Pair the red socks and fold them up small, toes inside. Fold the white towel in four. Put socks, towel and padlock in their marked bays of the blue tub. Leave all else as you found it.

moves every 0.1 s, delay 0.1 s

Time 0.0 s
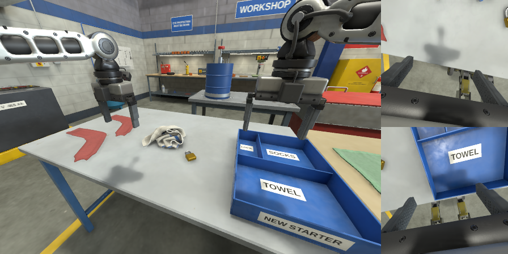C526 R552540319500600500594500465110e590497259 L444546347500600500593500464110e401499289 E521526

hold
R500498500 L500498500
R500493500e500493500 L500492500e500493500
R500485500e500484500 L500485500e500484500
R500478500e500478500 L500478500e500478500
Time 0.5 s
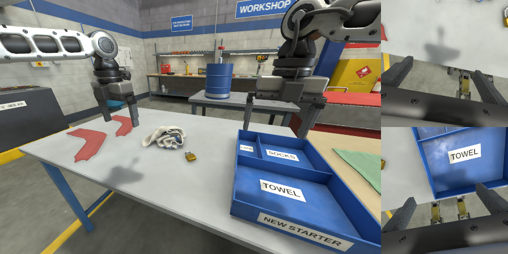C526 R552539319500600500593500464110e590497259 L444545347500600500593500464110e402498289 E521526

R500474500e499477500 L500474500e501476500
R500474500e499477500 L500474500e501477500
R500476500e499478500 L500476500e501478500
R500479500e499479500 L500479500e500479500
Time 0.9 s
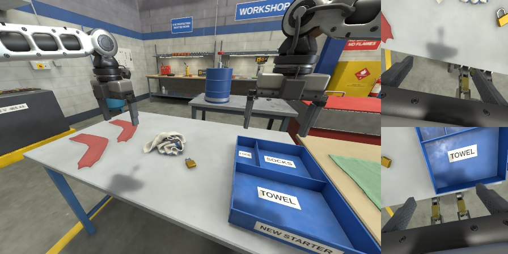C526 R552538319500600500593500464110e590496259 L444544347500600500593500464110e402498289 E521526

R500480500e500480500 L500480500e500479500
R500480500e500480500 L500481500e500480500
R500481500e500480500 L500481500e500480500
R500480500e500480500 L500480500e500480500
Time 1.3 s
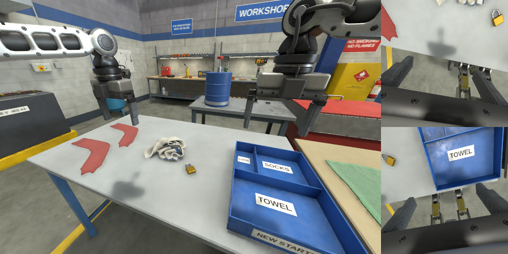C526 R552538319500600500593500464110e590496259 L444544347500600500593500464110e402498289 E521526

R500480500e500480500 L500480500e500480500
R500482500e501481500 L500482500e499481500
R500486500e502482500 L500486500e498482501
R500492500e502488500 L500493500e498488501
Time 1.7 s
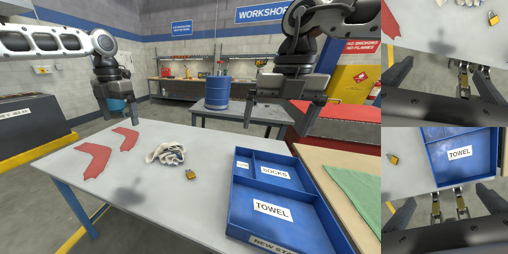C526 R552538319500600500594500465110e590497259 L444544347500600500593500464110e402499289 E521526

R500498500
L500500500
hold
hold
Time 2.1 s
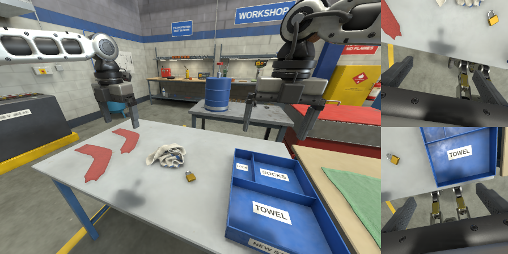C526 R552540319500600500593500465110e590497259 L444546347500600500593500464110e401499289 E521526

hold
B500500502
B500500508
B500500516
B500500525
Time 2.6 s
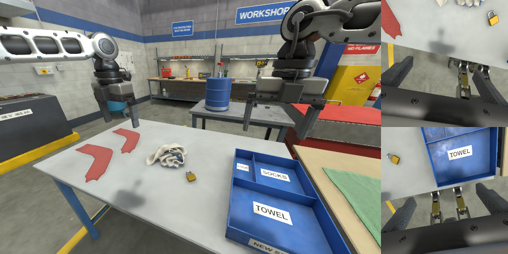C526 R552540319500600500593500465110e590497260 L444546347500600500593500464110e401499288 E521526

R499500500 L499500500 B500500532
B500500539
R499500500 B500500546
L499500500 B500500553
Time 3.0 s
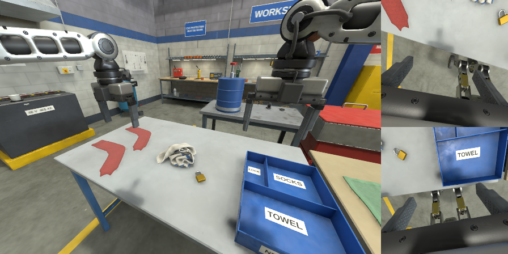C526 R552540319500600500593500465110e589497261 L444546347500600500593500464110e400499287 E521526

B500500559
L499500499 B500500564
R499500501 B500500569
B500500574
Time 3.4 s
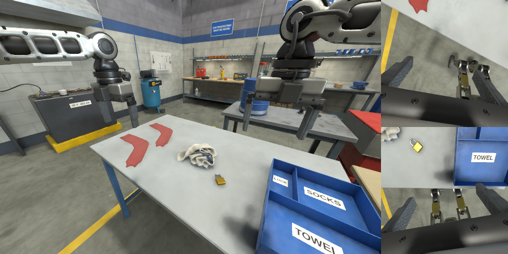C526 R551540319500600500593500464110e589497262 L443546347500600500593500464110e399499286 E521526

B500500577
B500500580
B500500583
B500500585
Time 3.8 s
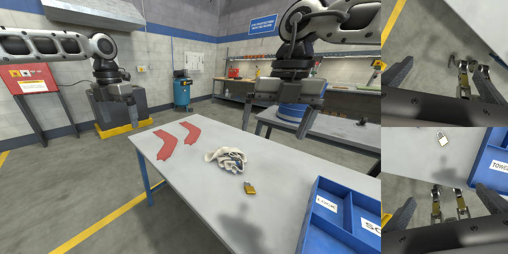C526 R551540319500600500593500465110e590497259 L443546347500600500593500464110e401499289 E521526

L499500500 B500500585
B500500585
B500500585
B500500584
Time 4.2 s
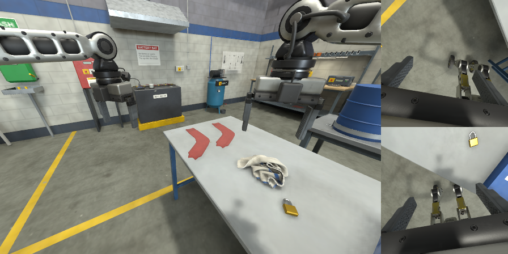C526 R551540319500600500593500465110e588497262 L443546347500600500593500464110e399499286 E521526

B500500582
B500500579
B500500575
B500500571
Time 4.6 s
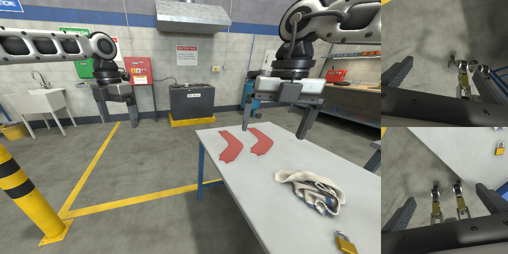C526 R551540319500600500593500465110e589497262 L443546347500600500593500464110e399499286 E521526

L501500500 B500500566
B500500561
B500500555
R501500499 B500500549
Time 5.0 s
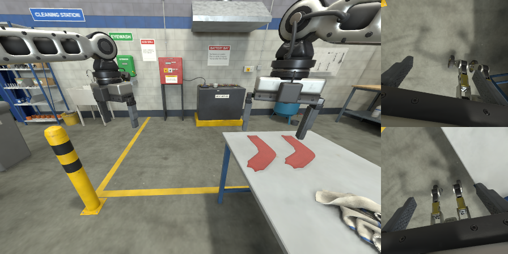C526 R551540319500600500593500465110e590497259 L443546347500600500593500464110e401499289 E521526

B500500542
L501499500 B500500535
B500500528
L501500500 B500500520
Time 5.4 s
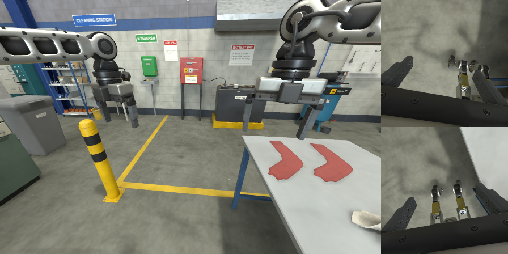C526 R551540319500600500593500465110e590497259 L443546347500600500593500464110e401499289 E521526

R501500500 B500500512
L501500501
B505500501
B512500500
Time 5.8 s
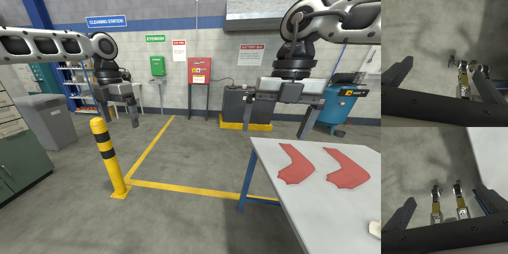C526 R552540319500600500593500465110e590497259 L444546347500600500593500464110e401499289 E521526

B521500500
B529500500
B538500500
B545500500
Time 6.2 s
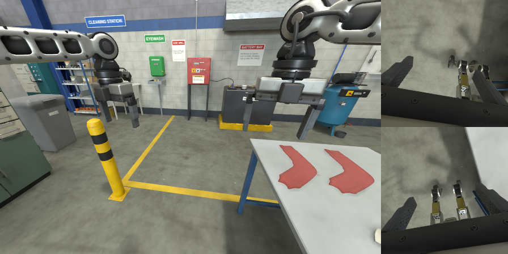C526 R552540319500600500593500465110e591497262 L444546347500600500593500464110e402499291 E521526

B551500500
B556500500
B561500500
B565500500
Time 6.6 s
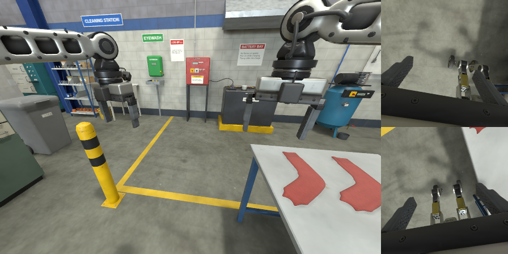C526 R552540319500600500593500464110e591497263 L444546347500600500593500464110e403499292 E521526

B569500500
B571500500
B572500500
B572500500
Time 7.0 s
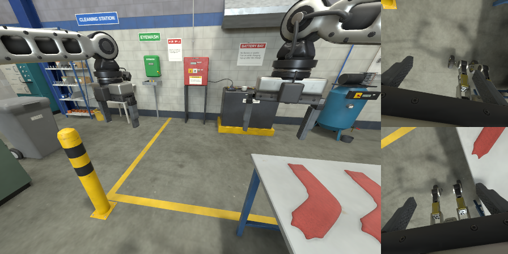C526 R552540319500600500593500464110e591497263 L444546347500600500593500464110e403498293 E521526

B572500500
B570500500
B567500500
L500500499 B564500500
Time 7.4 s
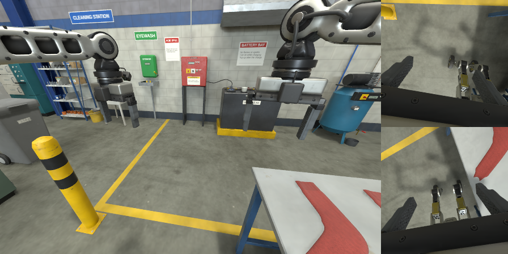C526 R552540319500600500593500465110e590497259 L444546347500600500593500464110e401498289 E521526

R500499499 B559500500
B554500500
B547500500
B540500500
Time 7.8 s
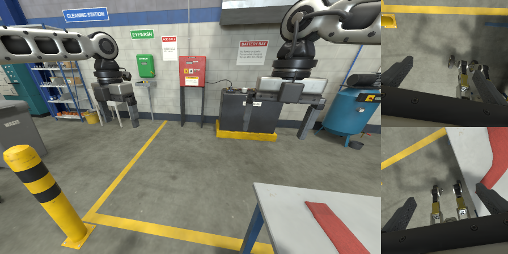C526 R552540319500600500594500465110e590497259 L444546347500600500593500464110e401498289 E521526

B533500500
B526500500
B517500500
B509500500
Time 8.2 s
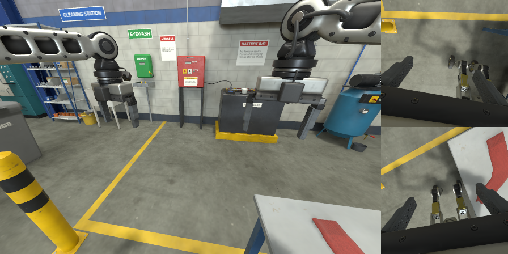C526 R552540319500600500593500465110e590497259 L444546347500600500593500464110e401498289 E521526

B502500498
B500500493
B500500485
B502500476
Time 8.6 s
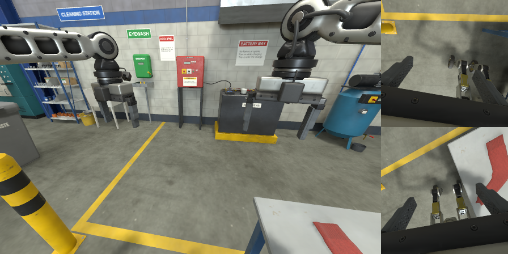C526 R552539319500600500593500465110e590497259 L444546347500600500593500464110e402499289 E521526

L501500501 B502500468
R501500500 B503500461
L501500500 B503500455
B503500448
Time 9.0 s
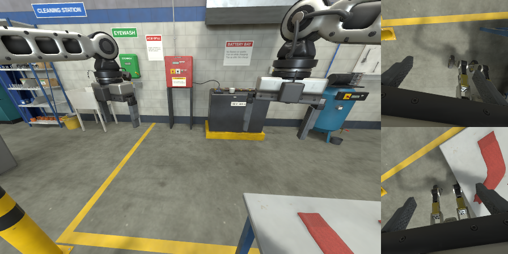C526 R552539319500600500593500464110e591497258 L444546347500600500593500464110e403498291 E521526

B503500442
R501500499 L501500500 B504500436
B504500431
B505500426
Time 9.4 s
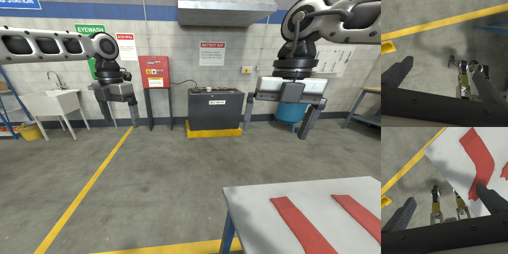C526 R552539319500600500593500465110e590497259 L444546347500600500593500464110e402498289 E521526

B505500422
B505499420
B504499418
L501499500 B505500416
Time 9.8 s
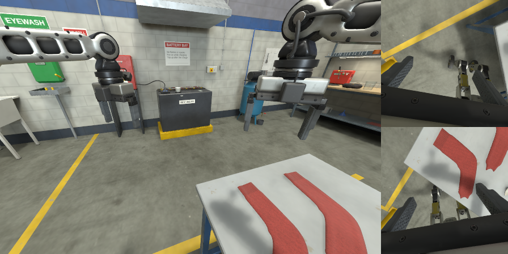C526 R552540319500600500593500465110e592497256 L444546347500600500593500464110e404498292 E521526

B505500414
B505500415
B505499416
B505499417
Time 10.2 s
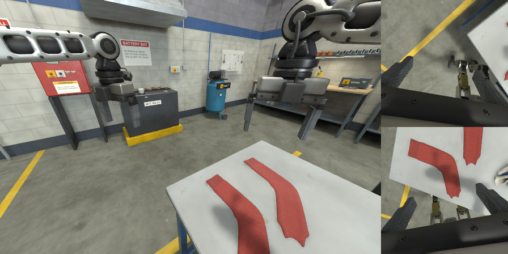C526 R552540319500600500593500465110e592497256 L444546347500600500593500464110e404498293 E521526

B505500419
B504500422
B504500425
B504499430
